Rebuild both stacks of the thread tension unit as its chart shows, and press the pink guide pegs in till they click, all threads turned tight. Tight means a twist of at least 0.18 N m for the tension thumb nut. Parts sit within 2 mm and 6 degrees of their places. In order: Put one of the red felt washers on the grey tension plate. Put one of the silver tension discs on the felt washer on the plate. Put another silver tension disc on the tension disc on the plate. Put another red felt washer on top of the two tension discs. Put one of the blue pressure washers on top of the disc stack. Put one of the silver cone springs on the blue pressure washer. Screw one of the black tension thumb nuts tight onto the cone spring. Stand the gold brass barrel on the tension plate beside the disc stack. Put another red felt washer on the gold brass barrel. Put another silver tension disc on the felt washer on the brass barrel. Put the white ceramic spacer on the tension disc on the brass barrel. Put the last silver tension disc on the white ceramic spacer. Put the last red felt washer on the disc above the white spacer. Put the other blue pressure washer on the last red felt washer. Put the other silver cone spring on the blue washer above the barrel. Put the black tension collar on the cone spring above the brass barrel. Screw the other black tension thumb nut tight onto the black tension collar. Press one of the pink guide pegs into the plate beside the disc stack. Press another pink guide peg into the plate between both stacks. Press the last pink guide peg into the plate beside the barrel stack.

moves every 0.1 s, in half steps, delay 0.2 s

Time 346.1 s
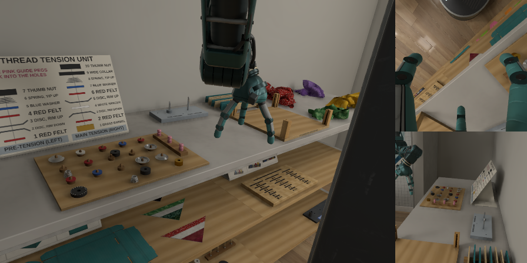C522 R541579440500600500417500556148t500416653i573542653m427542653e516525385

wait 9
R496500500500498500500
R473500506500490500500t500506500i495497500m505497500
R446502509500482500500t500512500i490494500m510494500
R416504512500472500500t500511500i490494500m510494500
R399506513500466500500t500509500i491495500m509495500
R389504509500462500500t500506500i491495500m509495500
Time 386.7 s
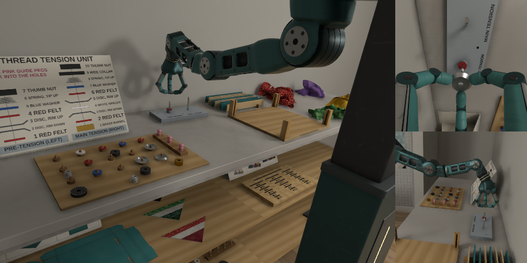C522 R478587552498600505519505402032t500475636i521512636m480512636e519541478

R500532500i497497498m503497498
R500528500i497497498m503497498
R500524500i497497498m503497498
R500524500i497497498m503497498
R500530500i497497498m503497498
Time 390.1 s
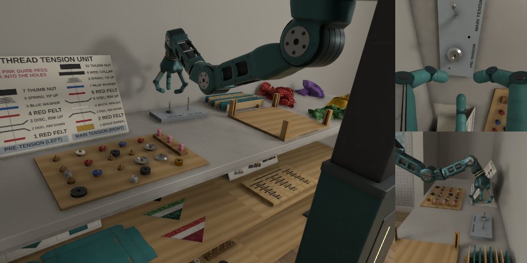C522 R477583543496600506518506402047t500468637i527516636m473516636e519551473

R492502393502496500500
R492502393500496502500
R492504393500496502500
R494504393500494502500
R493502391500492502500
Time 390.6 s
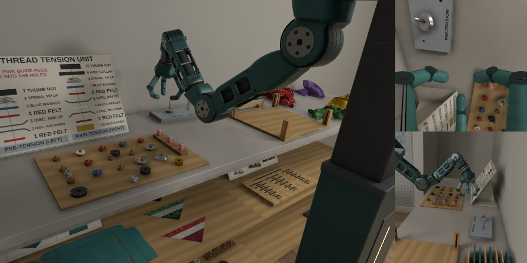C522 R475582513493599508522509403047t500468637i527516636m473516636e518569458

R493502391500492502500
R492502393500490502500
R492502393500488502500
R492504393500488502500
R492510395498486504500
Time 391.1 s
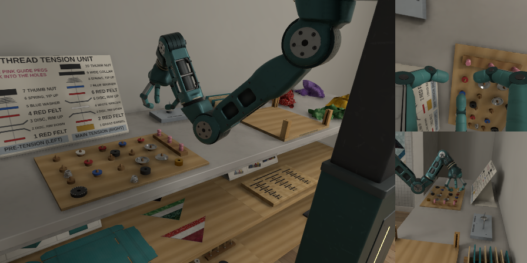C522 R473582484489599509529512405047t500468637i527516636m473516636e518579442

R493526409496486500500
R494558439491492487500
R495578469488498481500
R497574492488500481500
R498552500491500487500
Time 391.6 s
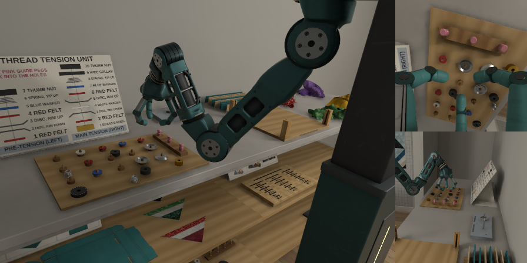C522 R471591462493600505538507408047t500468637i527516636m473516636e521585428

R500526502
hold
hold
hold
R500514498
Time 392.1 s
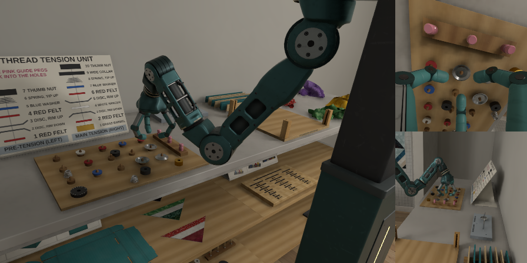C522 R471600461500600500538500408047t500468637i527516636m473516636e523587427

R500530498
R500540498
R500538498
R500530500
R500518500
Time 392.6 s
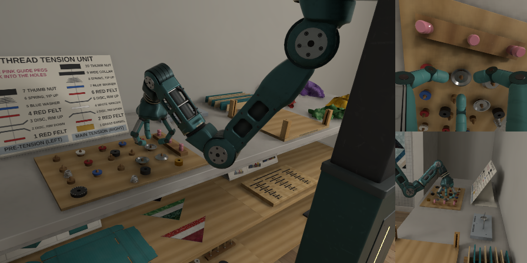C522 R471606461500600500538500408047t500468637i527516636m473516636e526589426

R500508500
R500502500
hold
Rt500504500i496498500m504498500
hold
Ri496498500m504498500
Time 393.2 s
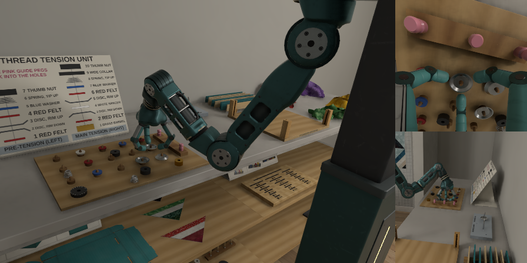C522 R471610461500600500538500408046t500468637i527516636m473516636e528590425

R500500500t500505500i496498500m504498500
Ri496498500m504498500
Rt500499500i500500501m501500500
Rt500500498i497498498m503498498
Rt500502498i496498497m504498497
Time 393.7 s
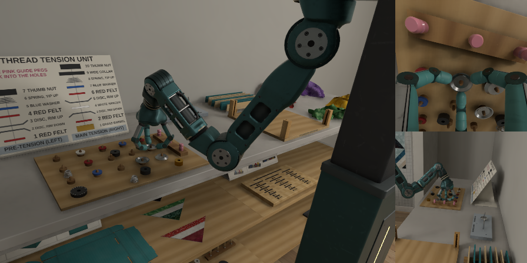C522 R471609461500600500538500408036t500474637i523513637m478513637e528590425

hold
Rt500503500i496498499m504498499
Rt500504499i495497498m505497498
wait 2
R500492500
R500478500
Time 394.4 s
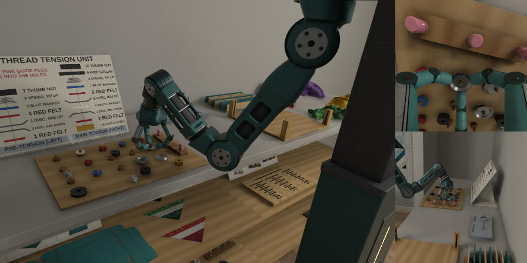C522 R471609461500600500538500408034t500474636i522512636m479512636e528590425

R500460500
R500444500502500504500
R500420500507500511500
R502406504510500517500
R505412529508504517500
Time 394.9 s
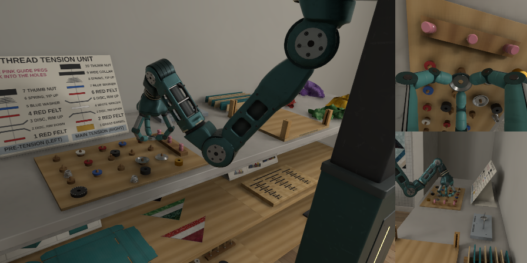C522 R471600461498600501538502408034t500474636i522512636m479512636e525588426

R506432557507508511500
R506462585504510502500
R506488601500512498500
R508500607498512496500
R508500607500512496500
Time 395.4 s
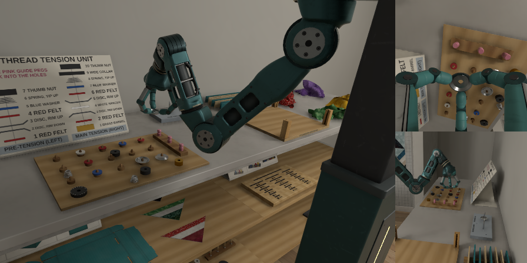C522 R472582472488599508533512406034t500474636i522512636m479512636e518582434

R508498607500510498500
R508500607500508498500
R507500609500508498500
R505500609500506498500
R506500607500506498500
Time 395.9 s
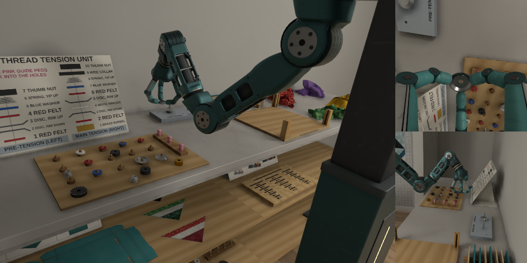C522 R474582503493599507524509403034t500474636i522512636m479512636e518574450

R506500607500506498500
R506500607500504498500
R508500607498502498500
R506500605498502498500
R504500601
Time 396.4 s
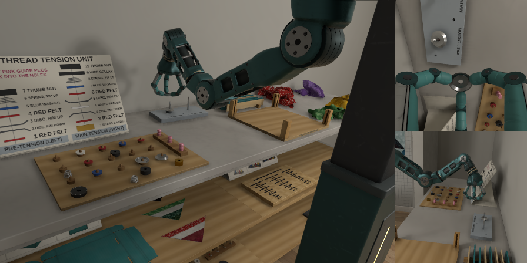C522 R476583532496600505519506402034t500474636i522512636m479512636e518561466

R503510577502500500500
R501520550502500500500
R500518524
Ri496498498
hold
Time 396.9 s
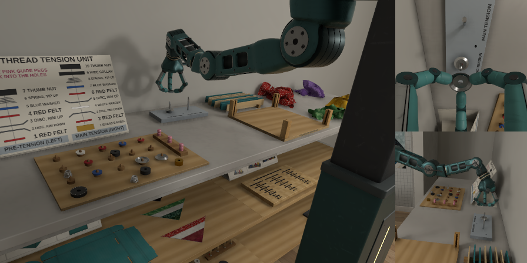C522 R478585552498600503518504402033t500474636i521512636m479512636e519541478

hold
hold
R500512500498500500500
R500524498
R500528498498500498500
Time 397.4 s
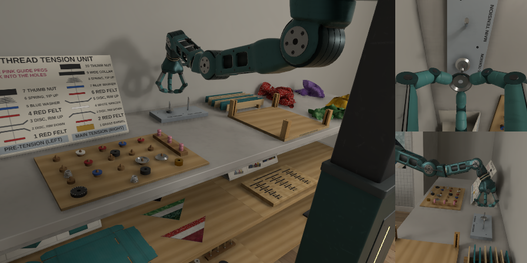C522 R478585552497600504518505402033t500474636i522512636m479512636e519541479

R500528498
R498526500
R500528500
R500524500
R500522500
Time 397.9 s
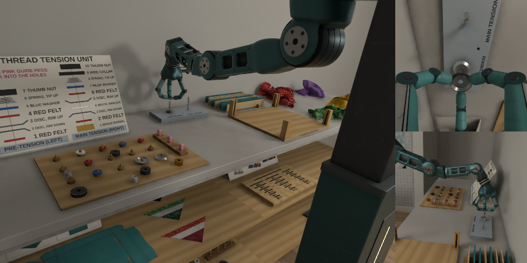C522 R478592552498600503518503402033t500474636i522512636m479512636e519541478

R500524500
R500528500
R500530500
R500528500
R500518500
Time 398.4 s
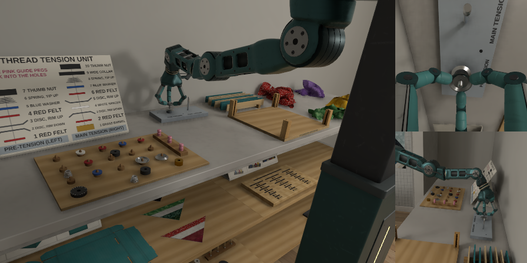C522 R478600552498600503518503402033t500474636i522512636m479512636e519541478

R500508500
hold
hold
hold
Rt500502499i498499500m502499499
Rt500501500i499500500m501500500
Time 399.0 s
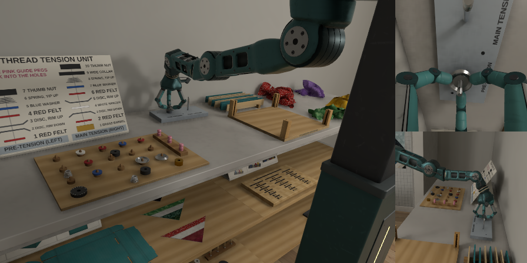C522 R478604552498600503518503402033t500474636i522512636m479512636e519541478

R500500500t500499500i501501500m499501500
Rt500498500i502501500m498501500
Rt500497500i503502500m497502500
Rt500496500i503502500m497502500
Rt500496500i504502500m495503500
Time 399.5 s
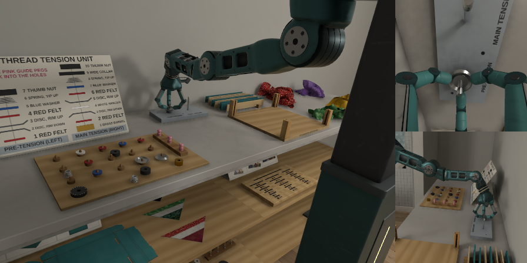C522 R478604552498600503518503402035t500473636i522513636m478513636e519541478

hold
hold
Ri501501500
R500486500
R500462500
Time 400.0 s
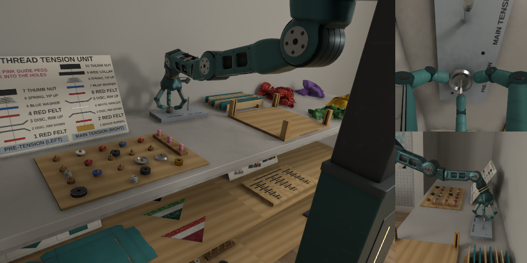C522 R478604552498600503518503402046t500468636i527515636m473516636e519541478

R500436498
R499414494
R494416475500498500500t500504500i496498500m504498500
R488438443498492500500
R481470412496488498500i496498500m504498500
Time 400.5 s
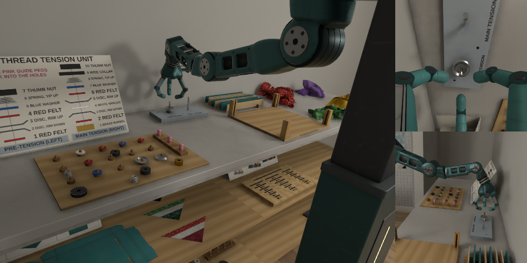C522 R478591552498600503518504402047t500468636i527516636m472516636e519542478

R478490399498486498500t500505500i496498500m504498500
R478500397498486498500t500501500i499499500m501500500
R478502397496484498500t500502499i496498498m503498498
R478502397496484498500t500502500i498499500m502499500
R478502395496482498500t500501499i498499499m502499499
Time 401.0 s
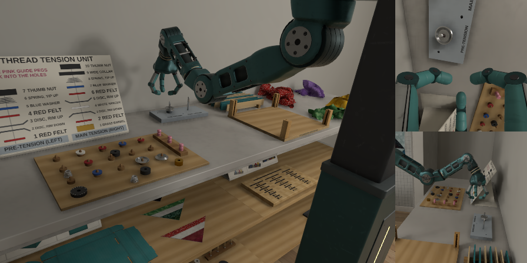C522 R472582528498600503530503405035t500474636i522513636m477513636e516557467

R478502395498482498500t500501500i500500501m500500501
R476502397498482498500i499499500m501500500
R476504397496480498500t500502500i496498499m503498499
R476502397496478498500t500501500i499500500m501500500
R478504399498478500500t500500501i501501501m499500501
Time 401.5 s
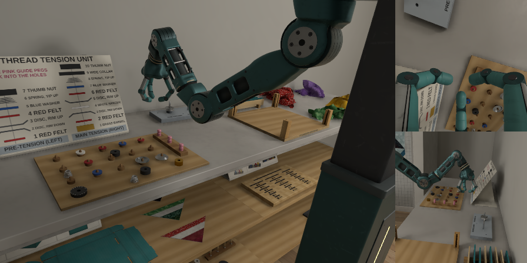C522 R466582500499600502545502411031t500476636i520511636m479512636e514568454

R478510399498478500500
R482534418496482498500
R489566449498490498500
R494582477498496500500
R499572494
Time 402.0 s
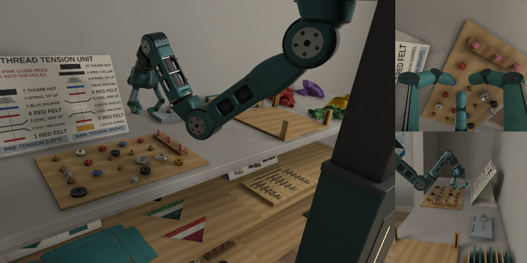C522 R461587476500600500560500420031t500476637i520512637m479512636e512575440

R500544500
R502518500
R500504500
hold
hold
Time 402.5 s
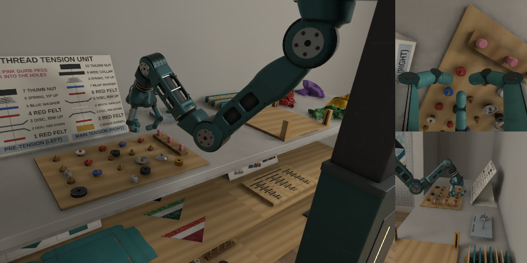C522 R461600474500600500561500421031t500476637i520512637m479512636e518582435

R500514502
R500530502
R502540500
R502540498
R500530500
R500518500
